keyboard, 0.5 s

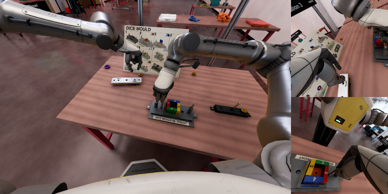R 84 370 296, 0 100 1, -58 1 -82, 0, tips 18 44 133, 18 56 136, 7 47 73, -11 45 65. L -58 313 471, 0 100 0, -87 0 -50, 11, tips 15 -31 135, 16 -70 136, 7 -47 80, -11 -43 71. Base. Camera 465, 0 76 65, 100 0 0

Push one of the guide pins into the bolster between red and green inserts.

R> d2 r26 L> w1 x1
